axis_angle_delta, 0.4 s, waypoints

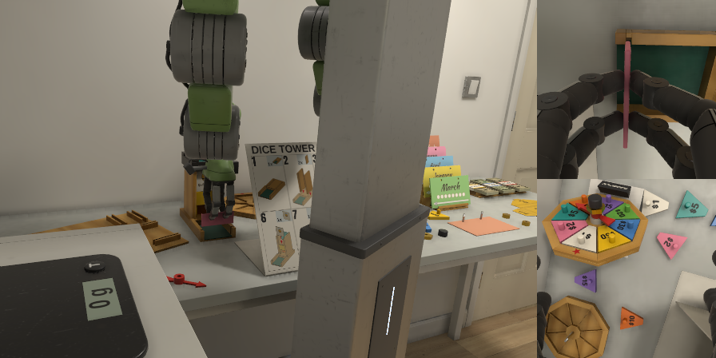R 174 -530 314, 9 -33 -94, -97 18 -16, 126, tips 18 -74 147, 18 74 147, -18 74 147, -18 -74 147. L 332 -87 69, 0 0 -100, 90 -44 0, 0, tips 19 7 146, 18 -7 146, -18 -7 146, -18 7 146. Base. Camera -417 687 460, 59 -77 -26, -78 -62 6

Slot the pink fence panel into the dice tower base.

right position: 0.0 0.0 0.0; index: 0.0 0.0 0.0; middle: 0.0 0.0 0.0
left position: 0.1 0.0 -0.5; rotation: -0.88 -0.14 0.46 0.1; thumb: 0.0 -1.7 -0.9; index: 0.0 2.4 -1.4; middle: 0.0 2.2 -1.2; ring: 0.0 -2.3 -1.3
